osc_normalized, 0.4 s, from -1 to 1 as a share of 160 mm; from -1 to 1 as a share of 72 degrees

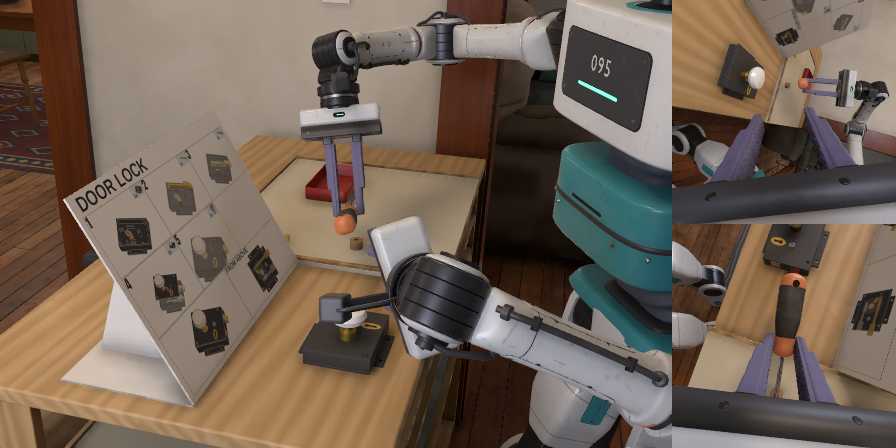R 419 -242 122, -2 41 -91, 95 -27 -15, 26. L 457 141 200, -7 -91 -40, 26 -40 88, 54. Base. Camera 673 896 610, -18 -90 -40, -98 19 2

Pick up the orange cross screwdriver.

[0.047, 0.699, 0.110, 0.069, 0.040, 0.080, 1.00, 0.015, -0.071, -0.008, -0.023, 0.013, -0.015, 0.16, 0.000, 0.000, 0.000]
